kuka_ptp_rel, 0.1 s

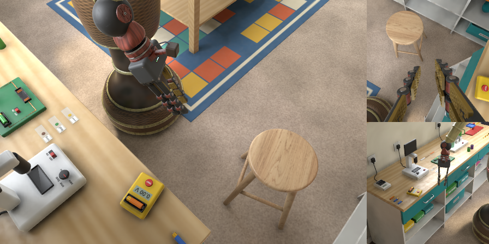R joints -15 31 24 89 54 29 71, 679 282 161, 17 46 -87, 97 -24 6, 29. Torso joints 259. Camera 1104 306 747, -53 -2 -85, 0 100 -3

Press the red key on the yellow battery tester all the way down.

PTP_REL {A1 0.07, A2 1.97, A3 -1.16, A4 -0.89, A5 -2.76, A6 -2.84, A7 4.21}
GRIP(0.3)
